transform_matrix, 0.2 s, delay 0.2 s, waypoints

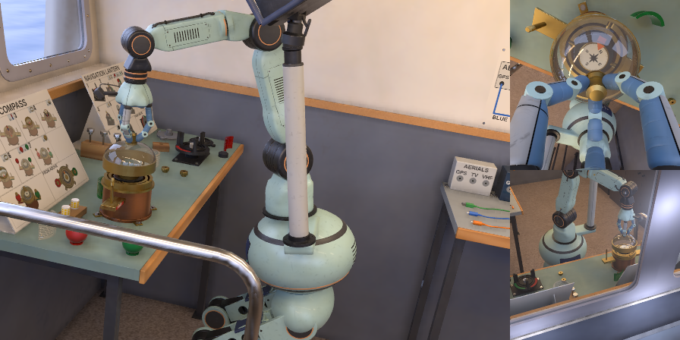R 369 217 223, -1 -2 -100, -6 -100 2, 17, tips 0 -16 146, 16 9 146, -14 8 146. Base. Camera -156 1720 705, 11 -94 -32, -98 -17 14
matrix: 0.998 -0.056 -0.012 0.369 -0.057 -0.998 -0.022 0.217 -0.010 0.023 -1.000 0.223; gripper: 0.017; thumb: 0.000 -0.016 0.146; index: 0.016 0.009 0.146; middle: -0.014 0.008 0.146
base: 0.000 0.000 0.000

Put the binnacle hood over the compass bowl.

matrix: 0.999 -0.050 -0.010 0.368 -0.050 -0.999 -0.018 0.220 -0.009 0.019 -1.000 0.215; gripper: 0.003; thumb: 0.000 0.003 0.135; index: -0.010 -0.006 0.128; middle: 0.012 -0.006 0.128
